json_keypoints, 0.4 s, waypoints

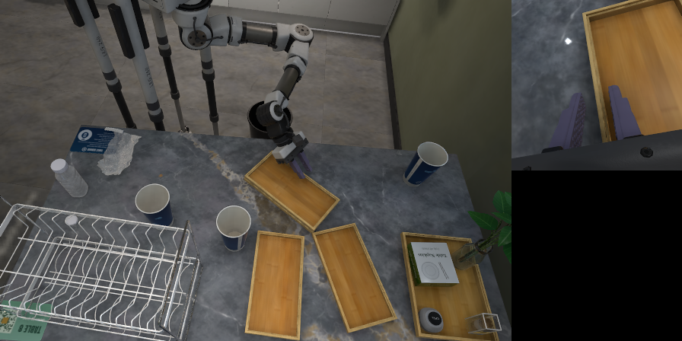R 776 -101 798, 72 -4 -70, -7 -100 -1, 27. Base. Camera 978 -682 1704, -30 45 -84, 80 60 4
{"arm": {"points": [690.2, -95.6, 882.0, 777.8, -77.2, 798.6, 774.3, -124.5, 798.0]}, "base": [0.0, 0.0, 0.000]}

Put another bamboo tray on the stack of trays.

{"arm": {"points": [730.3, -127.2, 919.8, 819.9, -117.6, 837.1, 812.0, -164.5, 836.7]}, "base": [-0.1, 0.0, 0.000]}
